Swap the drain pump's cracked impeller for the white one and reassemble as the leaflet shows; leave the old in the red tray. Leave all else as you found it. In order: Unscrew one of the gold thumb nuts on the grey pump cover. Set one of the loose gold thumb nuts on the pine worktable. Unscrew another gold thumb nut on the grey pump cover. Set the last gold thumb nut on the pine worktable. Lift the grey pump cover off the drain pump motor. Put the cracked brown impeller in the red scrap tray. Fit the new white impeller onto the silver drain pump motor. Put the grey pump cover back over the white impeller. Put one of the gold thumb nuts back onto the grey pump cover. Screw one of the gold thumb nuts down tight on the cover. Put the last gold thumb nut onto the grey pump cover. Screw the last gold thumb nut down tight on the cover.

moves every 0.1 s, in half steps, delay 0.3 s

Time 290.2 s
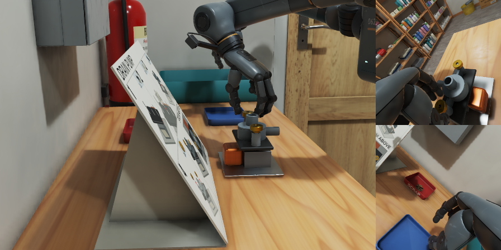C516 R527542572500600500402500481013t517526624i525567625m506544575r487540566e589497658 L533559488500600501419499559035t516480623i526429624m506427624r487458561e587490460

L503496497501392498500
L503496497500382497500e512506479
L503496500501380498500
L504496501501380498500e536490449
L504496501503380497500
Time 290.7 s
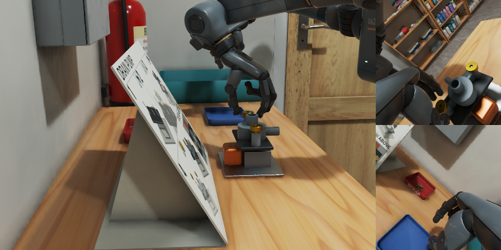C516 R527542572500600500402500481013t517526624i525567625m506544575r487540566e589497658 L533559488499600500401499517036t517480623i526428625m506427624r487460567e587492460

L502496501501380498500e566498422
L502498501501380498500
L502498501503378500500
L502498501503380500500
L500498503500384500500
